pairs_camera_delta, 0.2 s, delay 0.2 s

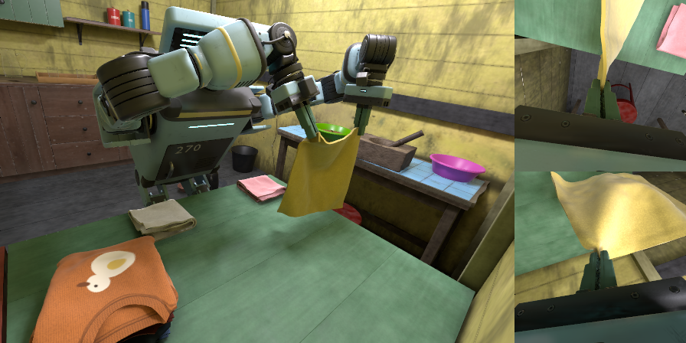R 128 -92 584, 42 90 15, 67 -42 61, 4. L 288 -115 706, -9 94 32, -65 -30 70, 3. Base. Camera 1203, 12 -91 -41

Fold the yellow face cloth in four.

R: position x=+2 y=+1 z=-1 rotation rx=+0.0 ry=-0.1 rz=-0.5 grip=-4 | L: position x=+1 y=+1 z=-1 rotation rx=+0.0 ry=+0.1 rz=+0.0 grip=-1 | base forward=+0 left=+0 turn_left=+0.0
